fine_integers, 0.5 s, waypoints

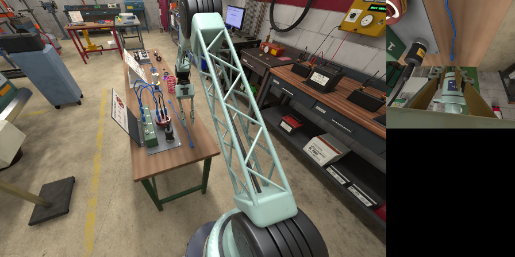R 701 -37 941, -69 13 -71, -20 -98 1, 30. Camera 55 181 1585, 65 -25 -72, -36 -93 0
70058,-3721,94134,-28299,2949,11721,3039

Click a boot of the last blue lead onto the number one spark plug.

62438,-2479,86086,-27849,1194,13604,3032
